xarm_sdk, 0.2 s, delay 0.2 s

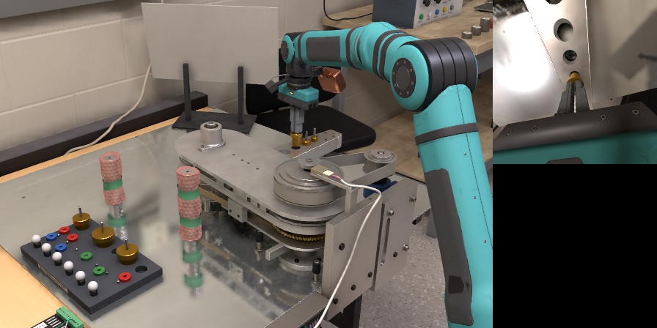R 140 -850 113, 0 0 -100, 43 -90 0, 5. Base. Camera 638 534 730, -22 -87 -45, -97 25 0
arm.set_servo_cartesian([140.3, -850.1, 112.7, 180.0, -0.3, 25.7])
arm.set_gripper_position(40)
base.move(0.0, 0.0, 0.0)

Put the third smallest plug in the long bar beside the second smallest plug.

arm.set_servo_cartesian([140.6, -849.0, 103.9, 180.0, -0.3, 25.7])
arm.set_gripper_position(0)
base.move(0.1, 0.1, 0.0)
